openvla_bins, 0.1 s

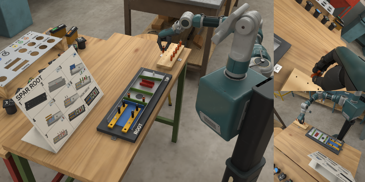R 153 -247 1691, -4 75 65, -91 -29 29, 4, tips 15 36 125, 24 55 126, 7 55 126, -10 40 62, -22 40 56. Base. Camera 1013, 0 -77 -64

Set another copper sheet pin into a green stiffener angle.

118 138 115 128 128 128 0 128 128 128 128 128 128 128 128 128 128 128 128 128 128 128 128 128 128
